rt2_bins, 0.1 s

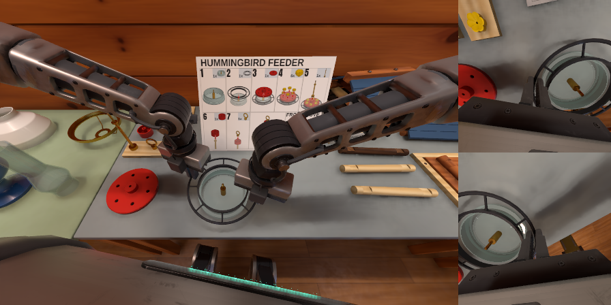R 279 -31 59, 0 0 -100, -21 -98 0, 7. L 320 154 62, 0 0 -100, -22 -98 0, 7. Base. Head 10 52. Camera 114 13 445, 61 10 -78, 17 -99 0

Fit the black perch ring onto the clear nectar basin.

0 128 128 126 128 128 128 255 128 128 126 128 128 128 255 128 128 128 128 128
